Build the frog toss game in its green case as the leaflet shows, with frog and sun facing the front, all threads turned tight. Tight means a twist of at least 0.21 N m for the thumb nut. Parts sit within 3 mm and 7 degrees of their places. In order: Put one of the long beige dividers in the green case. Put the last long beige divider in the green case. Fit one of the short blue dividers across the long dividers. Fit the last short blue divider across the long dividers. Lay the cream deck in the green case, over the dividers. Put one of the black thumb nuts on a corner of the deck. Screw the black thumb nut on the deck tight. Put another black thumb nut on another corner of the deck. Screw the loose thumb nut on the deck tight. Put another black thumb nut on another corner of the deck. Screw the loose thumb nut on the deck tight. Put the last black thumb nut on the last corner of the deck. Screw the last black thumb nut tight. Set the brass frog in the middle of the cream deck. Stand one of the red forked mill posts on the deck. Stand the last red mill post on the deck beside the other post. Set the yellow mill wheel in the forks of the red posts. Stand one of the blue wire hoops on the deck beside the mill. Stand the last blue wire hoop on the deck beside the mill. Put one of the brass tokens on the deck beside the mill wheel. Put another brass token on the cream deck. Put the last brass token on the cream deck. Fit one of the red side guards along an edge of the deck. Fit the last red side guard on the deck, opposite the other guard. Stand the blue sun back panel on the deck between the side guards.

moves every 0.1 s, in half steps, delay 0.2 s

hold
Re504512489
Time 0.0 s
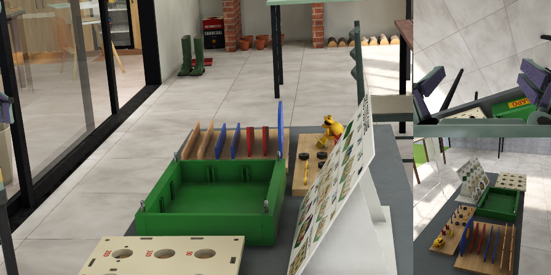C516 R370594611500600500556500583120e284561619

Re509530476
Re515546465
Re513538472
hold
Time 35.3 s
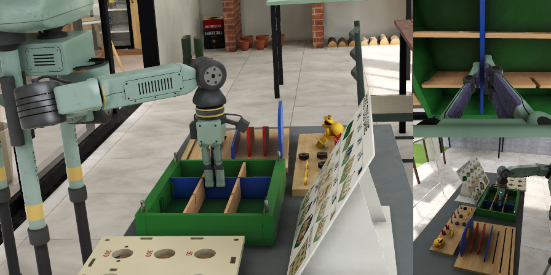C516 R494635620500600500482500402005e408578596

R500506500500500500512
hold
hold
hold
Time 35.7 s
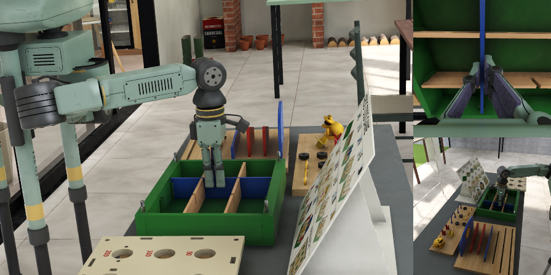C516 R494635620500600500482500402006e408578596

R500498500
hold
hold
hold
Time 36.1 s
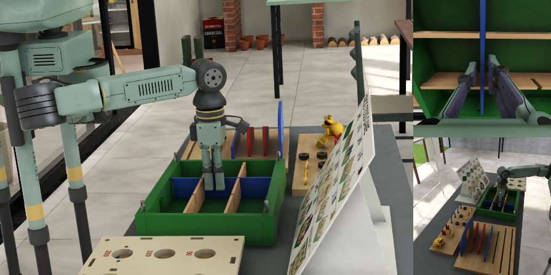C516 R494636620500600500482500402018e408579596

hold
hold
R500476500
R500452500500498500504
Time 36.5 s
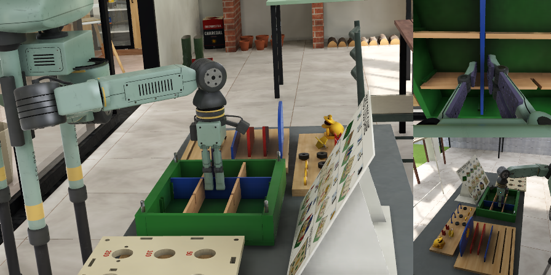C516 R494636620500600500482500402018e408579596

R500438504500486500500
R502442510500470500500
R505454524500462500500
R508464541500460500500
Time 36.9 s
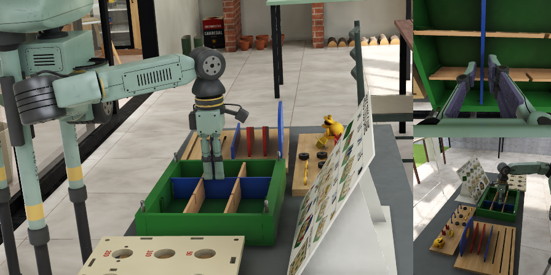C516 R494627621500600500486500401022e408575597

R510476561500462500500
R514482579500460500500
R517490594501460502500
R517494600501460502500
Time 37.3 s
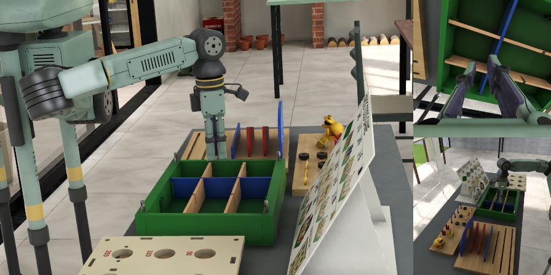C516 R496620627501600500511500401022e412573597

R516500596500462500500
R515502590502462499500
R516500587502462499500
R517500589502460499500
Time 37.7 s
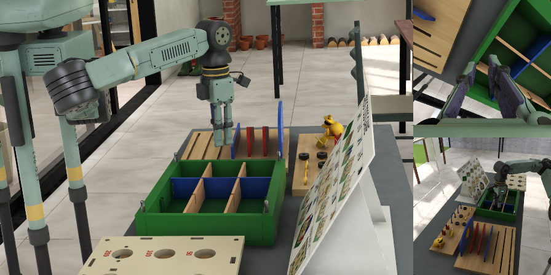C516 R499618649500600499542499409022e426570599

R517500589500462500500
R515502590500462500500
R514502588502462499500
R514502588502460499500
